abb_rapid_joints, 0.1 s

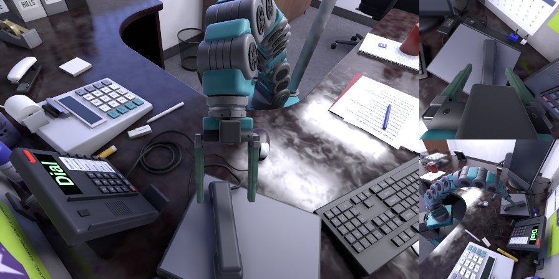R joints 64 12 -14 6 50 26 -31, 713 -321 125, 70 0 -72, 0 -100 0, 80. Torso joints 206. Camera 885 -381 500, -62 8 -78, 5 100 6
MoveAbsJ [64.1,11.7,-14.2,5.6,49.6,26.3,-31.1], vmax, fine, tool0;
g_MoveTo 79.9;
Set_torso [206.2];

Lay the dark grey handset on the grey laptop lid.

MoveAbsJ [64.0,9.8,-12.8,7.5,51.8,26.5,-35.4], vmax, fine, tool0;
